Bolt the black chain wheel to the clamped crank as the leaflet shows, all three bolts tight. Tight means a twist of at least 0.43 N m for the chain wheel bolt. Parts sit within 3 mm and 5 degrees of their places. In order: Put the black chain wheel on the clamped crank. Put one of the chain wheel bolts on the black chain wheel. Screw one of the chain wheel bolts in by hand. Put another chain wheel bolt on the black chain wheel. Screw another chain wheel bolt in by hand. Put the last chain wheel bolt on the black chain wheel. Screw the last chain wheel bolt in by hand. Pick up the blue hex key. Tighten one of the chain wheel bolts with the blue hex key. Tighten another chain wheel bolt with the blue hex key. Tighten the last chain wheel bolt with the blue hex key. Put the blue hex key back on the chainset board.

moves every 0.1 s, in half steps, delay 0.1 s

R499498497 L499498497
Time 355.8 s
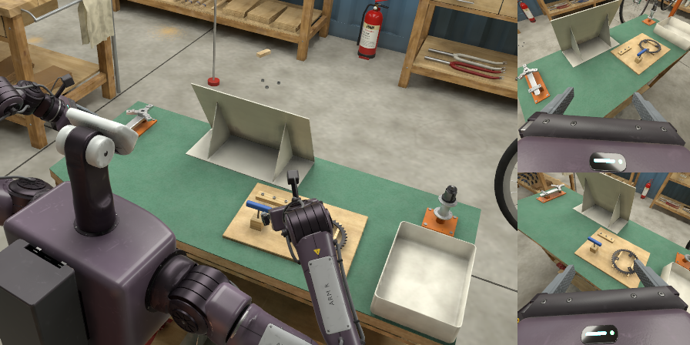C537 R534718498495559580595479522110e556709379 L409710559568563538544506410110e319683470

R499494497 L499494497
R499486497e500486500 L499484497e501486503
R499472497e500474500 L499472497e499470502
R499458497e500460500 L499460497e499458502
R499450497e501448498 L499450497e501454503
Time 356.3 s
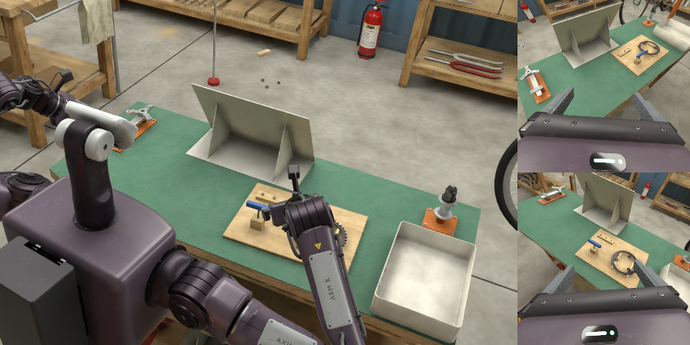C537 R534710498495559580595480522110e556703379 L409703559568563537544506410110e319677470

R499448497e501444498 L499448497e500458504
R501452498e501450498 L499452497e500458504
R501454498e500454500 L501454498e501456503
R499460497e500460500 L500460500e501460503
R499466497e500464500 L499464497e499466502
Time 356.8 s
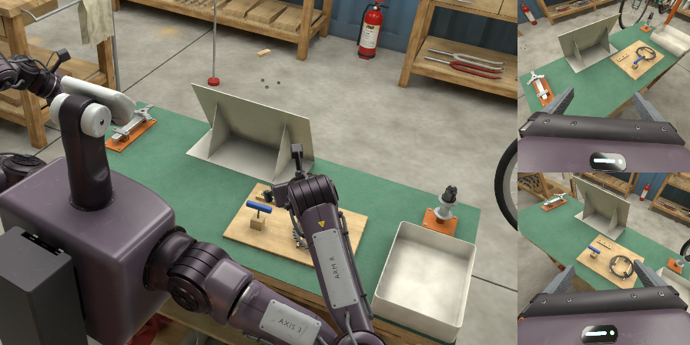C537 R534699498495559580595480521110e556690379 L409691560568563537544506410110e319665471

R499464497e500462500 L499462497e499464502
R499462497e500462500 L499462497e499462502
R499460497e500458500 L499460497e499460502
R499458497e500458500 L499458497e501458503
R499462497e500462500 L499462497e499460502
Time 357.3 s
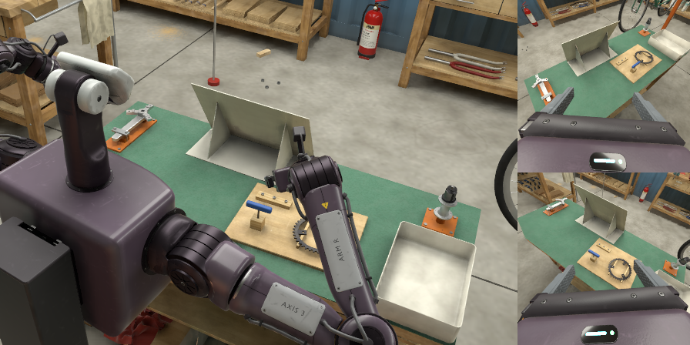C537 R534687498495559580595480522110e556679379 L409679559568563537544506410110e319654471

R499472497e498474499 L499472497e500460500
R499484497 L501484498e500474500
L499494497
hold
hold
